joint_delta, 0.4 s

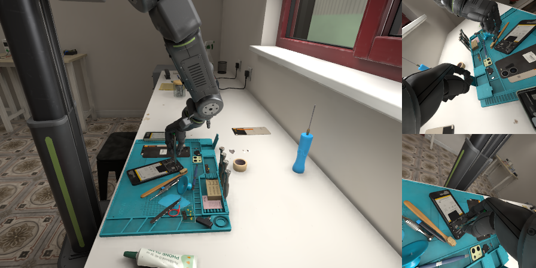R joints 50 55 -111 82 -64 48 59, 277 -289 828, -3 -5 -100, -61 79 -2, 1, tips 11 32 104, 20 47 106, 5 44 104, -8 34 52, -18 34 47. L joints 58 -2 -120 53 113 -18 -45, 421 -119 842, -6 0 -100, -13 99 1, 0, tips 28 -65 79, 24 -89 104, 5 -33 54, -8 -32 49, -18 -31 46. Torso joints 924. Base. Camera 189 -866 1180, 24 86 -45, 96 -26 2

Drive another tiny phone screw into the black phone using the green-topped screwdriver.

R427572553542617335604499t501504499i499497499m500500500r500500500l500500500 L500500500500500500499500t500500500i500497498m500500500r500500500l500500500 B500500500
